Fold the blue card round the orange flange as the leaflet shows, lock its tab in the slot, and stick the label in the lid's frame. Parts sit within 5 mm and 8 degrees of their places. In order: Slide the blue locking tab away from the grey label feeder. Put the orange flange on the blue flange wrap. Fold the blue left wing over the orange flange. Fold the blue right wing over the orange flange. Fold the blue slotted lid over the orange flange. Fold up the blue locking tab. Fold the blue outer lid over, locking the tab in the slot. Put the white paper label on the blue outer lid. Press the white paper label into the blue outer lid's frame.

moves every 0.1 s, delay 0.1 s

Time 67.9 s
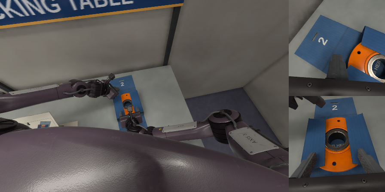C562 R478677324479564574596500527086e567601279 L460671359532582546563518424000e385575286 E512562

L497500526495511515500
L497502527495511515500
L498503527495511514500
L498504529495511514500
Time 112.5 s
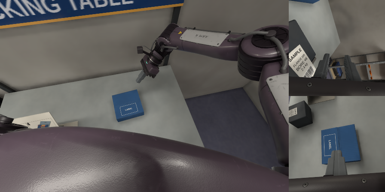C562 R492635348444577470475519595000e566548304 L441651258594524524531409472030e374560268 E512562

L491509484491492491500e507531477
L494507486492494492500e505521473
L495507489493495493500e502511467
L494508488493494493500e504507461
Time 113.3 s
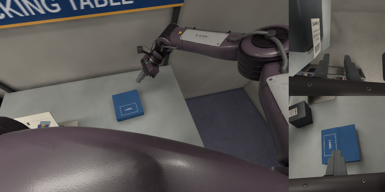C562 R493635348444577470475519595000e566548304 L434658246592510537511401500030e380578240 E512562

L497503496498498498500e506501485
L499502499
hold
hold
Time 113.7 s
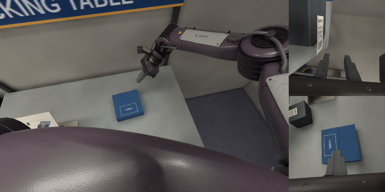C562 R492635348444577470475519595000e566548304 L432659245591509539508400503030e382579232 E512562

hold
L501502499
L502511500
L502520500e510508490
L504524500e512510490
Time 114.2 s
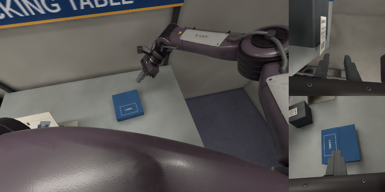C562 R492635348444577470475519595000e566547304 L433662245592509539508400503030e384581231 E512562

L507524501499500501500e510513495
L511517504e503508506
L514510506e496502511
L516505506e493500514
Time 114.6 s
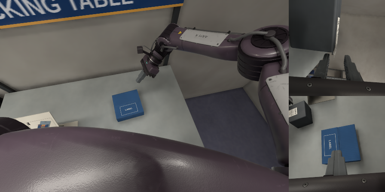C562 R492635348444577470475519595000e566548304 L436670247591509539508400504030e388586228 E512562

L516503505e494500514
L515502505
L513502504
L507501502
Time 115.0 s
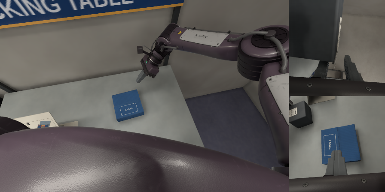C562 R492635348444577470475519595000e566548304 L443671250591509539509400504030e386586234 E512562

L503501500
hold
L501501499501500500470
hold
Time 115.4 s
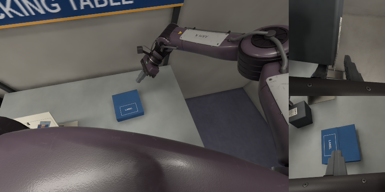C562 R492635348444577470475519595000e566548304 L444671250591510539509400504030e386586235 E512562

L500501499500500500500
hold
hold
hold
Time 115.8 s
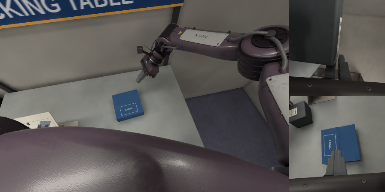C562 R492635348444577470475519595000e566548304 L444671250591509539509400504001e386586235 E512562

hold
hold
L501491499
L501481499
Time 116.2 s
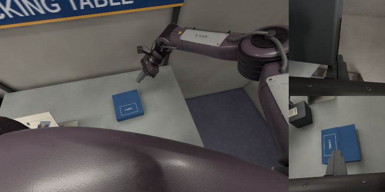C562 R492635348444577470475519595000e566547304 L444670250591509539508400504000e386586235 E512562

L501475500500499500500
L502471503500498499500
L505467507500495499500
L507465512500492499500
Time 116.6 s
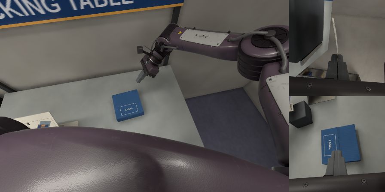C562 R492635348444577470475519595000e566548304 L445658252590509542508400504000e379578241 E512562

L511468519500489498500
L514472526500487497500
L516480530499485497500
L517486532499484497500
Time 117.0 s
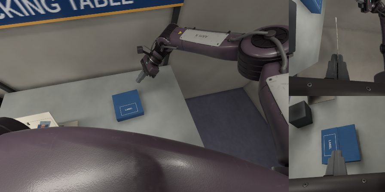C562 R492635348444577470475519595000e566548304 L450645261582507557504400506000e375570246 E512562

L518490533500484497500
L518491533500484497500
L516491531499484497500
L514492527499486497500
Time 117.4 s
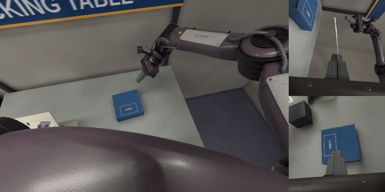C562 R492635348444577470475519595000e566547304 L458640277566505575498400508000e377573243 E512562

L511494521500489498500
L508496513500493499500
L504498506
L502500501500499500500
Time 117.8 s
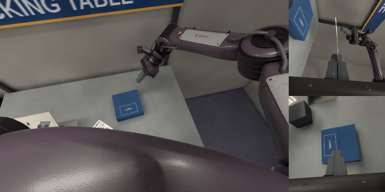C562 R492635348444577470475519595000e566547304 L462637285554503584494401508000e379577240 E512562

hold
hold
B500499501
B497495510
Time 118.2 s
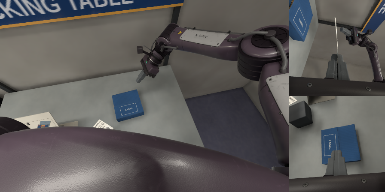C562 R492635348444577470475519595000e566547304 L462637285554504584494401508000e379577240 E512562

B493488526
B490480543
B487473555
B486470560
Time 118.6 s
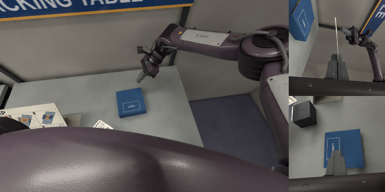C562 R493635347444577470475519595000e567547303 L462637285554504584494401508000e379577243 E512562

B487472558
B489477550
B491483536
B496492518
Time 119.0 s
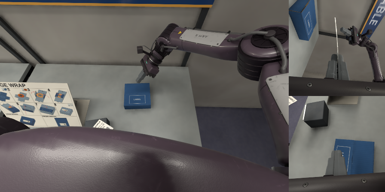C562 R492635348444577470475519595000e565548305 L462637285554504584494400508000e379577241 E512562

hold
hold
hold
hold
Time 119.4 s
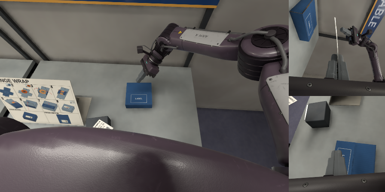C562 R492635348444577470475519595000e566547304 L462637285554504584494401508000e379577240 E512562

hold
hold
hold
hold
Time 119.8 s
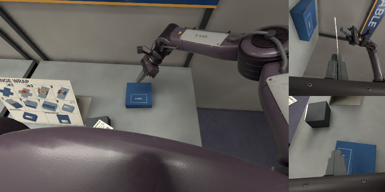C562 R492635348444577470475519595000e566548304 L462637285554504584494401508000e379577240 E512562

hold
hold
R501503498e500503500 L501504498e500503500
R501511499e500510500 L501511499e500510500
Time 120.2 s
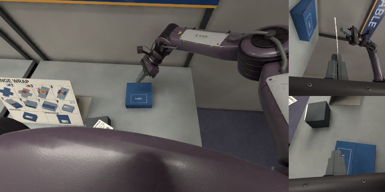C562 R492635348444577470475519595000e566547304 L462637285554504584494401508000e379577240 E512562

R501519499e500517500 L501519499e500517500
R500524499e499521500 L500524499e501521500
R500524499e499522500 L500524499e501521499
R501522499e499521500 L501522499e500520500
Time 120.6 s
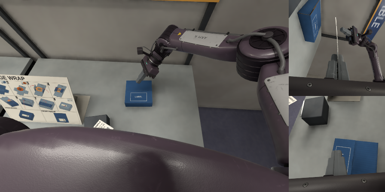C562 R492637348444577470475519595000e565547304 L462638285554503584494401508000e380577239 E512562

R501517499e501517500 L501518498e499518502
R501510499e502512500 L501511499e497512503
R501503499
hold
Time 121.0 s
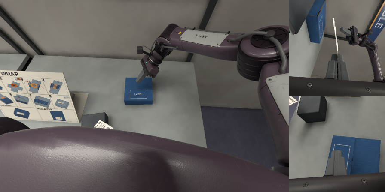C562 R492635348444577470475519595000e566547304 L462637285554504584494401508000e379577240 E512562

hold
hold
L501501500
L506502508500498499500
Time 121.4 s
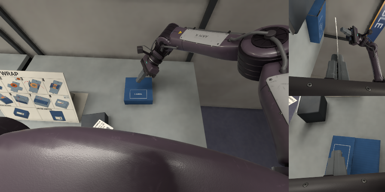C562 R492635348444577470475519595000e566548304 L462637285554504584494401508000e379577240 E512562

L513503519500495499500
L519505529499492498500
L524506536499490498500
L526507540499489498500
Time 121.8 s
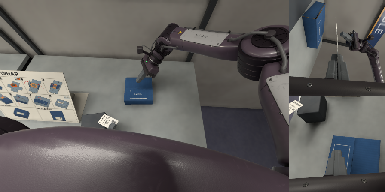C562 R492635348444577470475519595000e566548304 L467638293548503588491401508000e383583238 E512562

L526507541498489498500
L526507541498489497500
L526507541499489497500
L526507541498489498500
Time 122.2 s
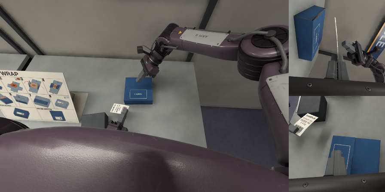C562 R492635348444577470475519595000e566548304 L480641314530503595485401508000e396598235 E512562

L526507540498489498500
L526507540498489497500e548529512
R500502498 L526508540498489497500
R498508497 L525509538499490498500
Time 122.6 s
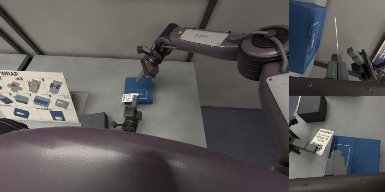C562 R492635348444577470475519595000e566548304 L492644333513504599479402507000e416613238 E512562

R496515495 L522510533499491498500
R495521493 L514513520499495498500
R493523492 L505515508499498499500
R494520493 L501510501
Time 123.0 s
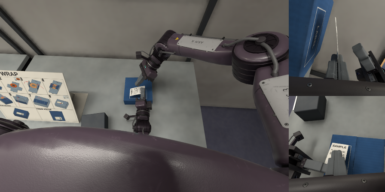C562 R490642346444577470475519595000e564551304 L499649345502505600476403506000e436619243 E512562

R496514495 L500503499
R498507498
hold
hold
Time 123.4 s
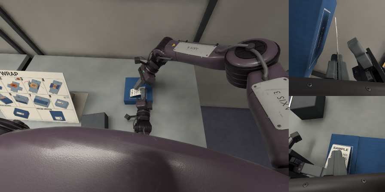C562 R489647344444577470475519595000e562555304 L500651345502506600476403506000e438619244 E512562

hold
hold
hold
L499501499
hold
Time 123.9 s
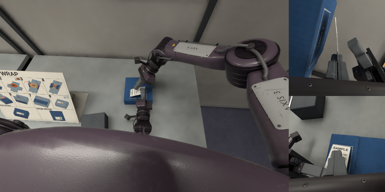C562 R489647344444577470475519595000e562555304 L500651345502506600476403506000e438619244 E512562

L500501500
hold
hold
R493505496 L500503499
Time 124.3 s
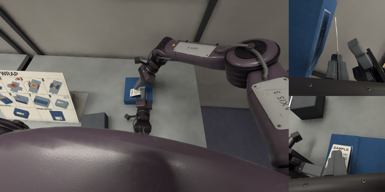C562 R489647344444577470475519595000e562555304 L500651345502506600476403506000e438619244 E512562

R486509492 L500506498
R484512491 L500508498
R486514493500501499500 L500509499
R491515495 L501509499
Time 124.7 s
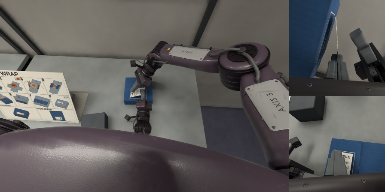C562 R483651342444577470475519595000e559557303 L500653345502506600476403506000e439619244 E512562

R496513499500500500500 L502508499
R499508500 L502506499
R500503499
hold
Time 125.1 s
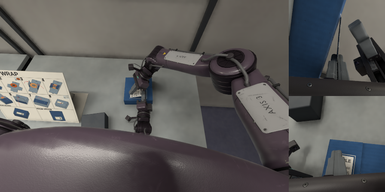C562 R482655342444577470476519595000e555561303 L500656345502506600476403506000e441620244 E512562

hold
R500503499
R500507499
R500508499
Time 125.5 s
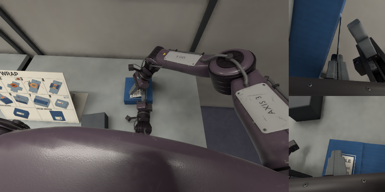C562 R481656341444577470476519595000e555561303 L500656345502506600476403506000e441620244 E512562

R501508499
R501507499
R500506499 L500500499500499500514
R500504499 L500500499500499500508
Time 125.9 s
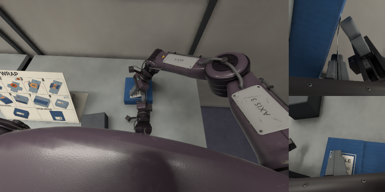C562 R482659341444577470476519595000e554563302 L500656345502506600476403506000e441620244 E512562

L501499499
hold
L501500497
L500500490
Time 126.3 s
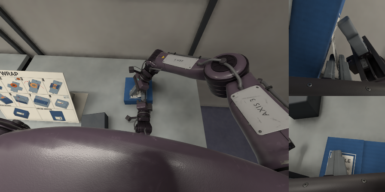C562 R482660342444577470476519595000e553564302 L500656345501506600476403506006e441620244 E512562

L500500483
L500500480
L500498479
L500493476
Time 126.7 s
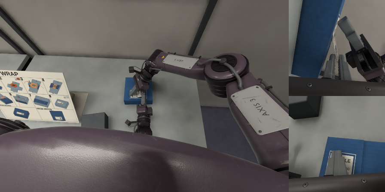C562 R482660342444577470476519595000e553564302 L500655338501506600476403506006e440619241 E512562

R501502499 L500488473
R508502499 L499482471
R516501499 L500479470e491492477
R522502499 L500483477e494492479
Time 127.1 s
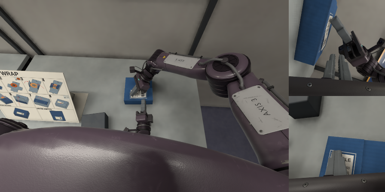C562 R483660341444577470475519595000e555564302 L500649326501506600476403506006e436617234 E512562

R524502500 L501489484
R523502500 L501495492
R523502500
R523502500
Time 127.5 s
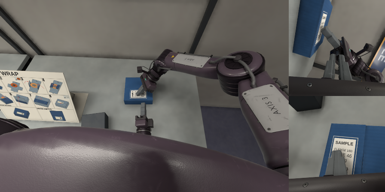C562 R492660342444577470475519595000e561562303 L500644321501506600476403506006e434615228 E512562

R522501499
R519497499
R514490499
R509475501
